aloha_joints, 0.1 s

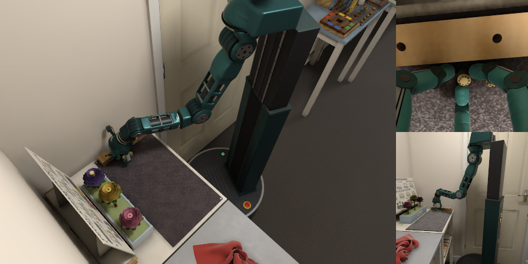R joints -2 16 82 -13 -57 -167, 552 -17 21, 4 -8 -100, -99 16 -5, 22, tips 0 -19 152, 17 10 153, -16 9 153. Torso joints 732. Base. Camera 535 765 1249, -23 -53 -81, -94 34 5
[-0.034, 0.284, 1.435, -0.230, -0.997, -2.916, 0.15, 0.000, -0.019, 0.152, 0.017, 0.010, 0.153, -0.016, 0.009, 0.153, 0.732, 0.000, 0.000, 0.000]

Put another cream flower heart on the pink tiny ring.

[-0.034, 0.284, 1.435, -0.230, -0.997, -2.916, 0.08, 0.000, -0.014, 0.152, 0.012, 0.007, 0.153, -0.012, 0.006, 0.153, 0.732, 0.000, 0.000, 0.000]
